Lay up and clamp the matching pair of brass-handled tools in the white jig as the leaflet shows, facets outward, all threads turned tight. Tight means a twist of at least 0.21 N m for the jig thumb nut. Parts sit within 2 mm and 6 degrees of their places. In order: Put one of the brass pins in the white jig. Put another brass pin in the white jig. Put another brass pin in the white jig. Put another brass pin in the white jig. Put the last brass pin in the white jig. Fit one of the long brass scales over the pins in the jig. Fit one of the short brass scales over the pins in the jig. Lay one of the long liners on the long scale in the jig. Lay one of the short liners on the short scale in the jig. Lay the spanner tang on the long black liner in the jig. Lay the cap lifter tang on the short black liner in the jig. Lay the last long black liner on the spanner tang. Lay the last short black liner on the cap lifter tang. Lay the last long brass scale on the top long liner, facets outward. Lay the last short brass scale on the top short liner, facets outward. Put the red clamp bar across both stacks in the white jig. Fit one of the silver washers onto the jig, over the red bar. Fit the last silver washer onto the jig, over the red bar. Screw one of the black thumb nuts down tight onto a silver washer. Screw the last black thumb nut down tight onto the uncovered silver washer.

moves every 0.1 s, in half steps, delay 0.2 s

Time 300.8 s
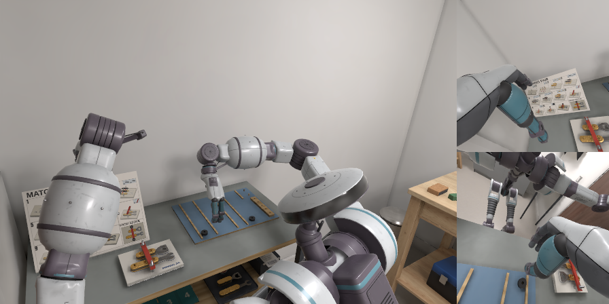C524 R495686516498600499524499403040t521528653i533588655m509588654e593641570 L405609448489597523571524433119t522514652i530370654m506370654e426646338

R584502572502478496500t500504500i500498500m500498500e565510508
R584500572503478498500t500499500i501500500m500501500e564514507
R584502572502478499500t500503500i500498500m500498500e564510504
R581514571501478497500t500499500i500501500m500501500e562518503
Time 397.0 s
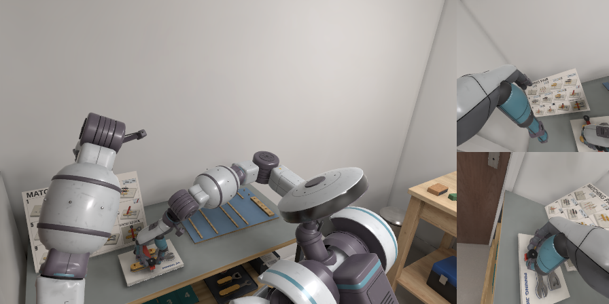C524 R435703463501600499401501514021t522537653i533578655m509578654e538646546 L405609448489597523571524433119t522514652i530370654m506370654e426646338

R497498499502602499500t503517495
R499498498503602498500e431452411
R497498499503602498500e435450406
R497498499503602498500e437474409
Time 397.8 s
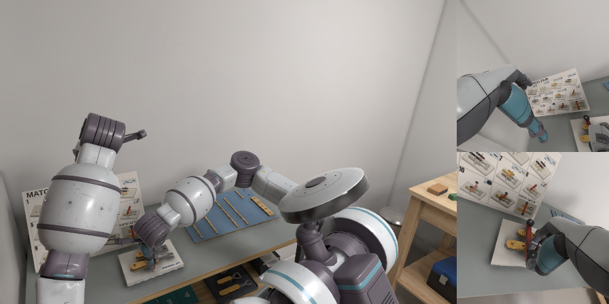C524 R435703463499600499503501600021t521536653i533577655m509577654e513635514 L405609448489597523571524433119t522514652i530370654m506370654e426646339

R500498500501516497500
hold
hold
Rt502512497i499495498m500496498
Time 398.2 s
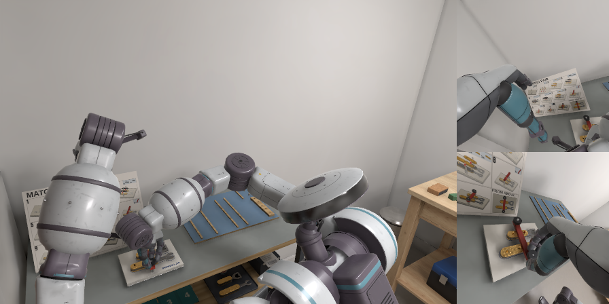C524 R435703463500600501528500596021t521537653i533577655m509577654e511635511 L405609448489597523571524433119t522514652i530370654m506370654e426646339

R501498502t500503500i500499500m500499500
R501498502497498499500t500499500i500501500m500501500
R501498502497496499500
R503500501499488498500t500500499i500501500m500501500
R502500499499474498500i500502500m500501500
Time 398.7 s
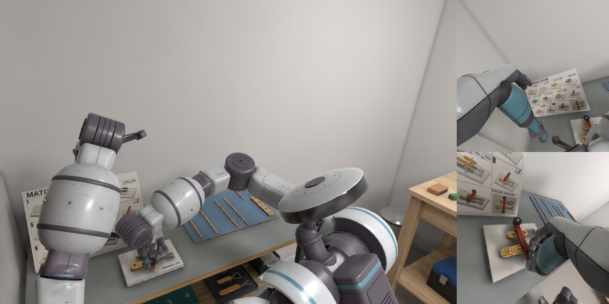C524 R435702463500600500527500596025t520534653i533578655m509579654e512635511 L405609448489597523571524433119t522514652i530370654m506370654e426646339

R502500499500450500500t500498500i500504500m500504500e523476525
R502500499500428500500t500495500i500506500m500506500
R504498500500410500500
R503500501498400501500t501498500m500503500e555520586
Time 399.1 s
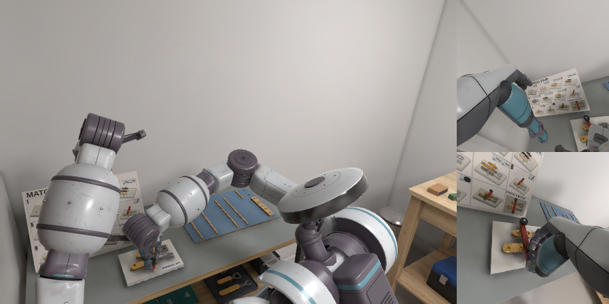C524 R435703463501600500493500600031t521532653i533583655m509582654e516631516 L405609448489597523571524433119t522514652i530370654m506370654e426646339

R501500502498394501500
R501502502498394501500
R502500499498392501500
R503500501497394499500e574538583
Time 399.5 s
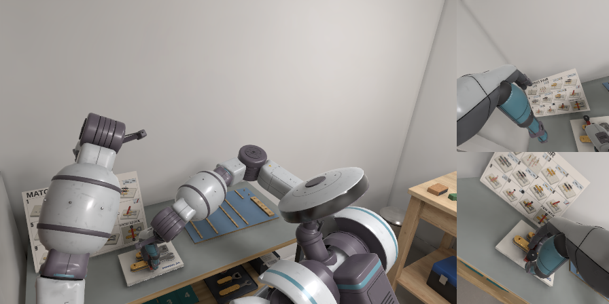C524 R435702463501600501427500569035t521530653i533585655m509585654e528635533 L405609448489597523571524433119t522514652i530370654m506370654e426646338

R502500503496400500500
R501500502497406502500e557548559
R501502502497414502500
R501500502497422499500
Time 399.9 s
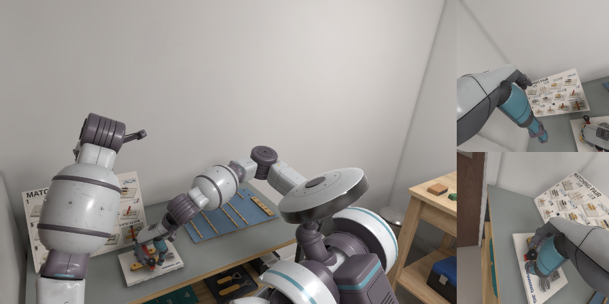C524 R436702463501600501400501502035t521530653i533585655m509585654e541643547 L405609448489597523571524433119t522514652i530370654m506370654e426646339

R499500503497426499500e515546519
R498502501497426499500
R498502501497426499500
R498502501497426499500
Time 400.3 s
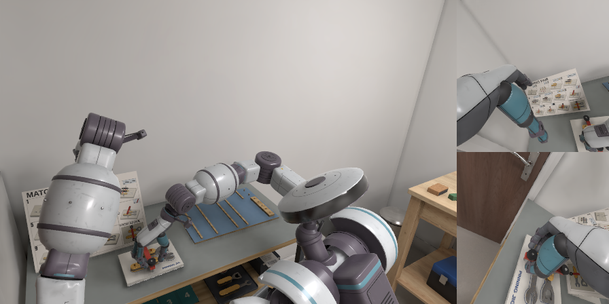C524 R436702463500600502414501449035t521530653i533585655m509585654e544652552 L405609448489597523571524433119t522514652i530370654m506370654e426646339

R498502501496422498500
R500502500498418497500e456556469
R499502498499412498500
R497502499499404498500e431532440
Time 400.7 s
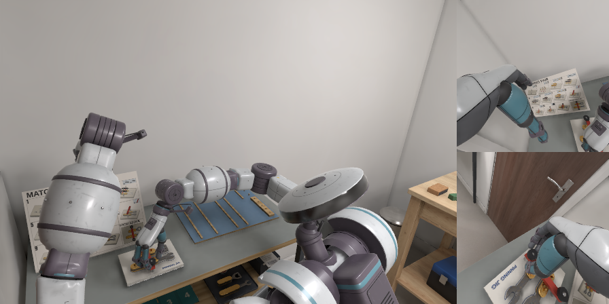C524 R436702464499600500462500407035t521530653i533585655m509585654e538665548 L405609448489597523571524433119t522514652i530370654m506370654e426646339

R499504498501404497500e425508431
R499500498501420497500e437488438
R499498498501444497500
R500500500501472497500
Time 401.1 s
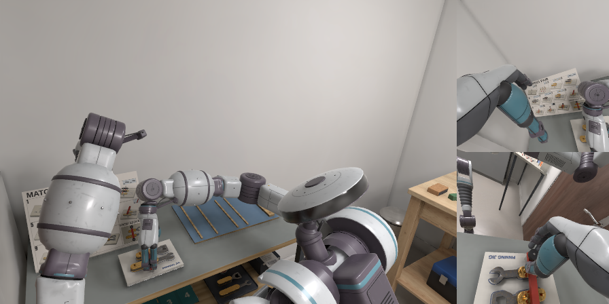C524 R435702463499600499518500402035t521530653i533585655m509585654e525668537 L405609448489597523571524433119t522514652i530370654m506370654e426646339

hold
hold
hold
Rt500503500i500497500m500497500
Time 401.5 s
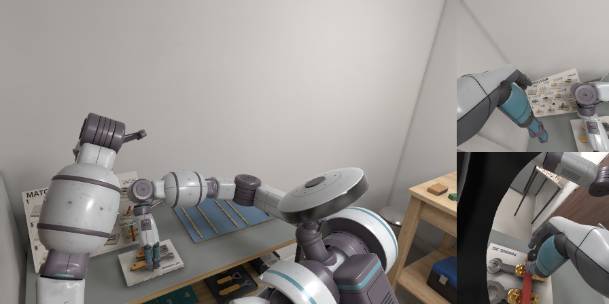C524 R436702464500600499530499405035t521530653i533585655m509585654e522668533 L405609448489597523571524433119t522514652i530370654m506370654e426646339

Rt500505500i500495500m500495500
R500500500500502500500i500495500m500495500
Rt500504500i500495500m500495500
R500500500500506500500i500495500m499500500
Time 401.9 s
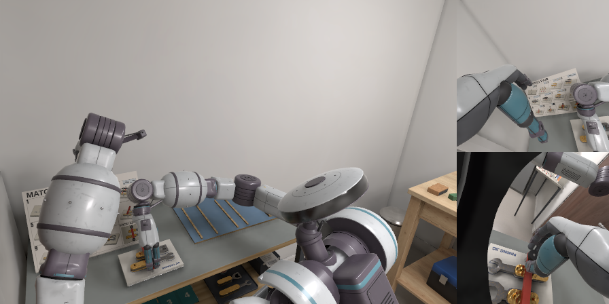C524 R435702463500600500529500404027t522534653i533581655m509582655e522668533 L405609448489597523571524433119t522514652i530370654m506370654e426646338

R500500500500512500500t500503501i500495500m500501500
R500500500500528500500t500503501i500497500e522498524
R501500502500548500500t500504500i500500499
R501500502500574500500t500506498i499496499m500496499e558484558
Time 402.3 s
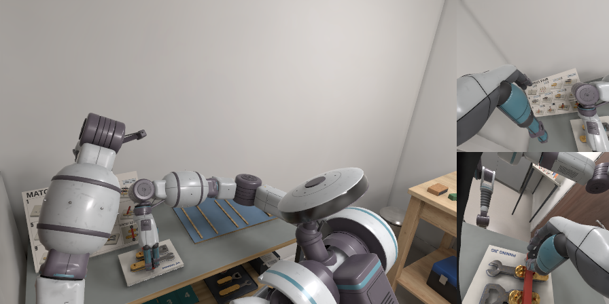C524 R435702463500600500519500402023t522536654i534577655m509582655e524668536 L405609448489597523571524433119t522514652i530370654m506370654e426646338

R501500502499592503500t501511496i499492498m499492497
R500498500499594503500t502516495i498489497m499490496e572460561
R500498500497586502500
R498496501497580502500e552434533
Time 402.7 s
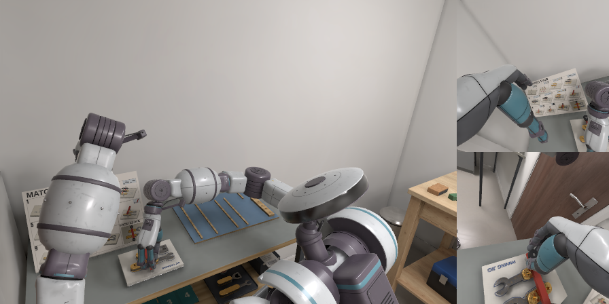C524 R436703463501600501461501408019t521539653i534576655m509581654e537662547 L405609448489597523571524433119t522514652i530370654m506370654e426646338

R498496501499576503500
R501496502499572503500m500492497
R499496503499570503500
R499498503501572502500e504466495
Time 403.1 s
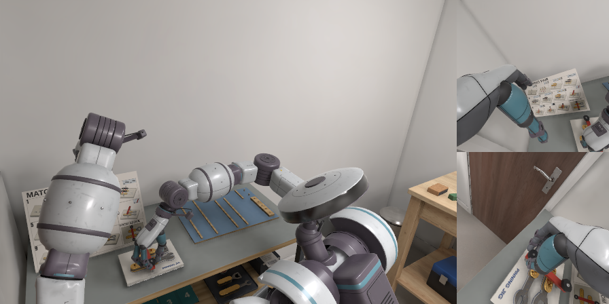C524 R436703463501600500418501443019t522539653i534576655m509580654e544648551 L405609448489597523571524433119t522514652i530370654m506370654e426646338

R499498503501574502500e487516494
R499496503501576502500e475536490
R499498503500582500500
R498498501502590499500
